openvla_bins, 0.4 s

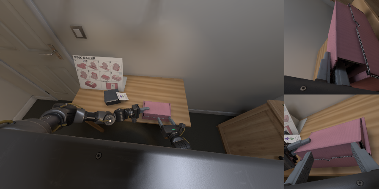R 150 167 673, -24 -52 82, 95 3 30, 75. L 42 111 750, 93 -15 33, -10 76 64, 7. Base. Head 6 57. Camera 1559, 0 -54 -84

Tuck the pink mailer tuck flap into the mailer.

147 112 157 114 124 173 173 128 128 128 128 128 128 0 128 128 128 128 128
